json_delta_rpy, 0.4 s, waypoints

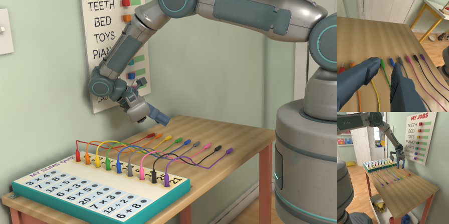R 527 -280 94, -66 -41 -63, -58 81 9, 28. Base. Camera 187 1064 535, 23 -93 -29, -97 -22 -5

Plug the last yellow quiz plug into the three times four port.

{"arm": {"position": {"x": 4.0, "y": -45.1, "z": -31.0}, "rotation": {"roll": -6.9, "pitch": 9.7, "yaw": 23.7}}, "base": {"forward": 0.2, "left": -0.1, "turn_left": 0.0}}
